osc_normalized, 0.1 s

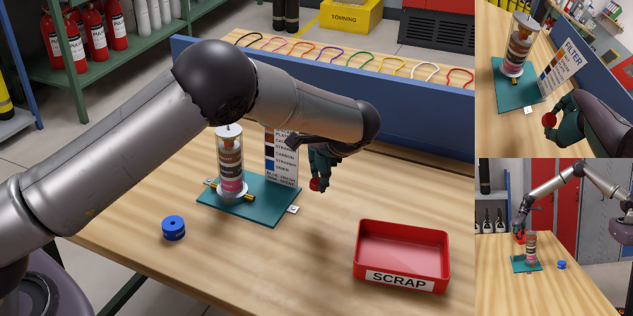R 678 -72 98, -1 1 -100, 59 81 0, 14, tips 15 27 124, 15 66 125, 6 45 62, -10 42 56, -22 42 51. Base. Camera -23 -532 762, 58 57 -59, 68 -73 -5

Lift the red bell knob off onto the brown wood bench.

[0.030, 0.022, -0.092, 0.000, 0.000, 0.000, 0.99, 0.000, 0.000, 0.000, 0.000, 0.000, 0.000, 0.000, 0.000, 0.000, 0.000, 0.000, 0.000, 0.000, 0.000, 0.000, 0.000, 0.000, 0.000]
